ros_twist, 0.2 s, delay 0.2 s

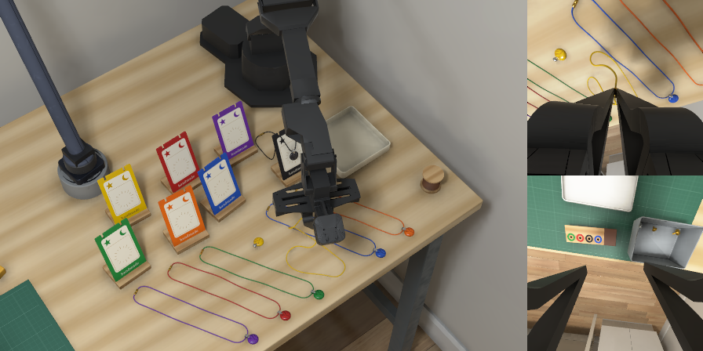R 396 -470 200, -2 -2 -100, -6 100 -1, 66. L 438 206 85, 0 -1 -100, 54 84 -1, 3. Camera 1006 -452 1454, -42 40 -81, 70 71 -2

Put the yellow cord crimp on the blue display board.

right_twist: {linear: {x: 0.000, y: 0.000, z: 0.000}, angular: {x: 0.00, y: 0.00, z: 0.00}}
right_gripper: {position: 0.066}
left_twist: {linear: {x: 0.037, y: -0.001, z: 0.115}, angular: {x: -0.04, y: -0.02, z: 0.68}}
left_gripper: {position: 0.000}
